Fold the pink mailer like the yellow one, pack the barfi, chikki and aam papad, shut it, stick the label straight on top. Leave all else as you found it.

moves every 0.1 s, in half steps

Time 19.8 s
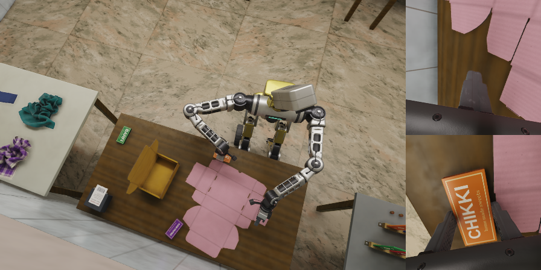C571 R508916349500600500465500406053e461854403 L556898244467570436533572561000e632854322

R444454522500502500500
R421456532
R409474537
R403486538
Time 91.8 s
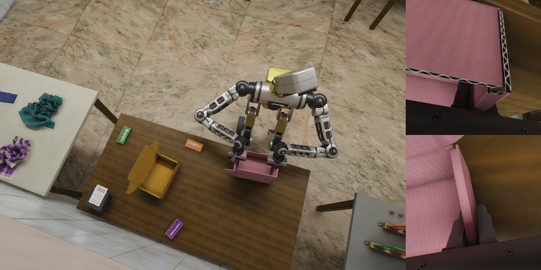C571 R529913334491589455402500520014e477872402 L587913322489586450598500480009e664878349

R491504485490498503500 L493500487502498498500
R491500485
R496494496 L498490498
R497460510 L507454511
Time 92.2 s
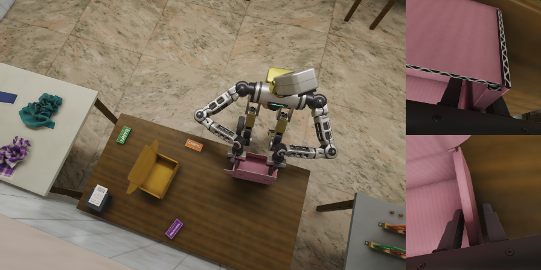C571 R527912332490588453402500520030e476872402 L587913320491587451598500480030e663878348

R494420524494498500540 L512416521
R491396533496498502540 L518400528500498502500e509434485
R485402537498496504540 L520408524502496502500e517412485
R460430545499486512540 L523440512511486507500e527434494
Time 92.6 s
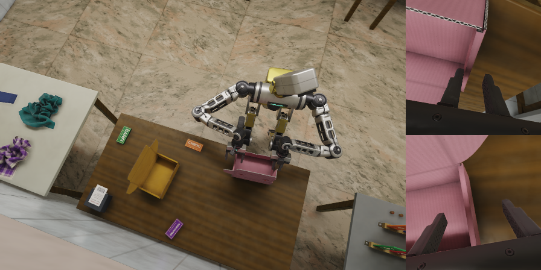C571 R525893339490586451402499518099e473864405 L590893325490587451598501482030e665865345

R431456557498476520500 L524476502519478514500e526476504
R419468562500470524500 L525494494523474518500e529502508
R417468562500468524500e466470622 L527496494523472518500
R417470562500468524500e477468631 L527494494523472518500
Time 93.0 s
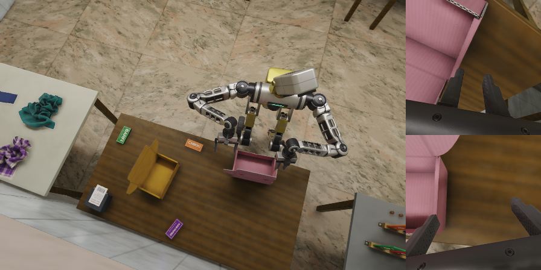C571 R510885351487584448401483498110e465858426 L595890325487592463599514501030e671862347

R417468562498470524500 L525494492521472518500
R417470562498470524500 L525494492521472518500
R417470562500470526500 L525494494523472518500
R417470562500470526500 L525492494523474518500
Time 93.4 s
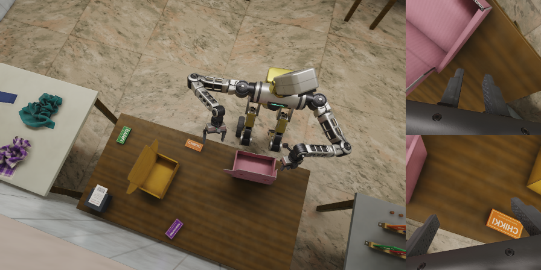C571 R492878365484581444409466477110e465851456 L601888324481595475594525524030e676864349

R417468562500470524500e542484622 L525492494523474518500
R417468564500470524500e549494610 L525492494521472518500
R417470562500468526500e551502592 L525492492521472518500
R417470562500468526500e550506578 L525492492523472518500
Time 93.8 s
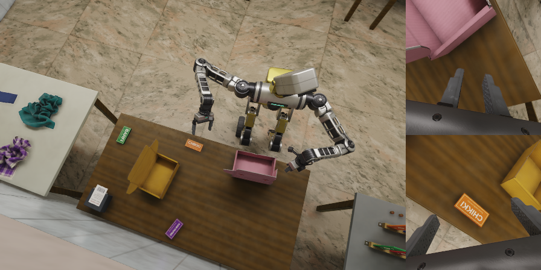C571 R474871378483578439424450458110e476849480 L606886322472595486583531547030e682865352

R417468562500468526500e545512564 L525492492523472518500
R419468562498468526500e538518547 L523490494521472518500
R419470562498470526500e529524534 L523492494521474518500
R419470562500470526500 L523492492523474518500
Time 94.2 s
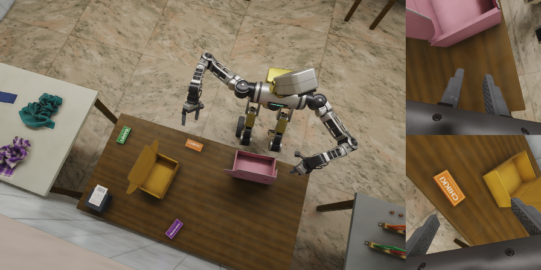C571 R457864391483574434446438444110e484853491 L611884321462592494567532567030e687867356

R419470562500468526500 L523490490523472518500
R419470562500468526500 L523490492523472518500
R419470562500470526500 L523488492521472518500
R419468562500470526500 L523490490521472518500
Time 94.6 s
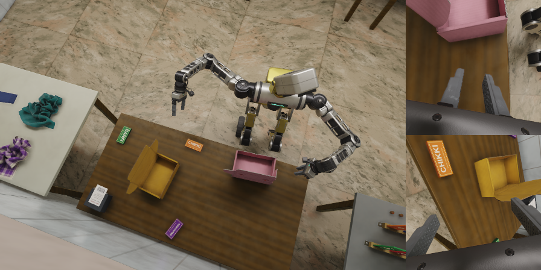C571 R439857405486570430472429435110e485856492 L616882319450587500547527584030e692868360

R421468560500470526500e480504478 L523490490521474518500
R419468560500470526500e472500470 L523490490523474518500
R423472558500472524500e467490463 L525488490523472518500
R453484536501482514500 L525488490523472518500e517512519
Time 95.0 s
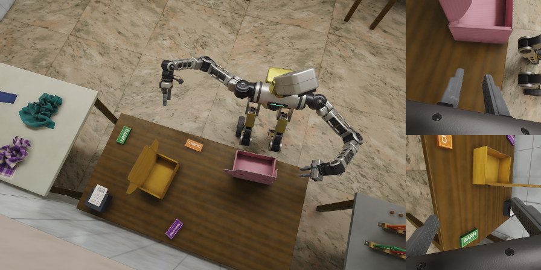C571 R422851418489567427500426432110e480855486 L621879317439579503525516595030e697869364

L521488490519474516500
R498500500502500502500 L515496493513484509500
hold
hold
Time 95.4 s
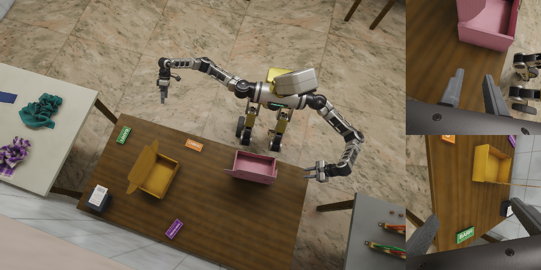C571 R420850420490567427504427432110e479855485 L624878315432574502512508599030e699870366

hold
hold
hold
L498500502
R500498502 L500500504
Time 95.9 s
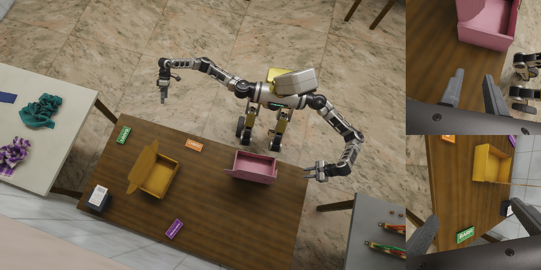C571 R420850419489568427504427432110e479855485 L624878315433574502513508599030e699870366

L500500502
hold
hold
hold
R522526470512504497500
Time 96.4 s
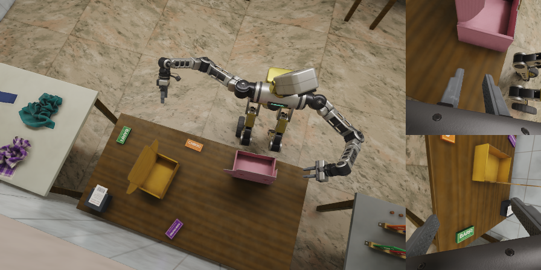C571 R420850420489568427504427432110e479855485 L624878316433574502512508599030e699870366

R545552441525510492461
R554562428531514488500
R554560432531514488500
R554560430531512490500
